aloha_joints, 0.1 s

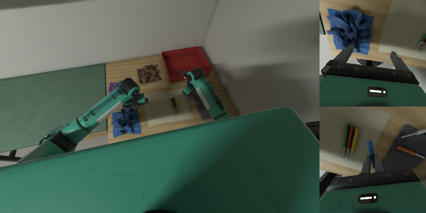R joints 12 20 -12 91 22 -99 -19, 535 -309 86, 0 0 -100, 52 -85 0, 12. L joints 34 19 -60 100 39 -101 62, 478 45 150, -1 0 -100, 0 -100 0, 110. Torso joints 841. Base. Head -12 62. Camera 118 -14 832, 45 -10 -89, -21 -98 0
[0.593, 0.329, -1.053, 1.749, 0.686, -1.760, 1.080, 1.00, 0.216, 0.341, -0.215, 1.594, 0.377, -1.729, -0.338, 0.11, 0.841, 0.000, 0.000, 0.000, -0.215, 1.089]

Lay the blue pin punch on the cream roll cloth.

[0.593, 0.329, -1.053, 1.749, 0.686, -1.759, 1.080, 1.00, 0.212, 0.277, -0.204, 1.593, 0.314, -1.741, -0.189, 0.08, 0.841, 0.000, 0.000, 0.000, -0.215, 1.089]
